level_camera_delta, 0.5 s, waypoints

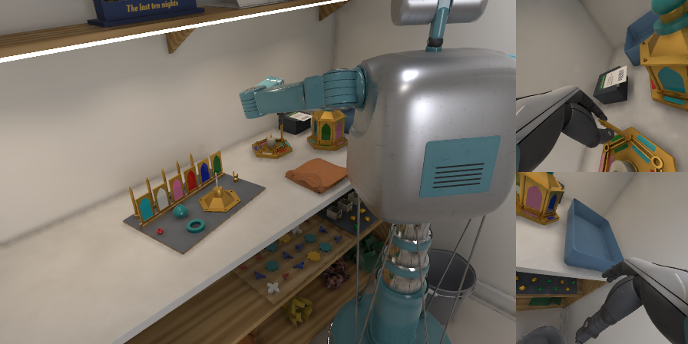R 662 591 1333, 0 100 0, -8 0 100, 96, tips 15 -12 123, 21 106 124, 4 106 125. L 68 611 1516, 1 100 5, -13 5 -99, 7, tips 15 -31 124, 16 -63 125, 7 -44 71. Base. Camera 733, -3 50 87, 100 6 0

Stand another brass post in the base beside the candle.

L496451497500499500503t500502500i499498500m500500503 B500500500
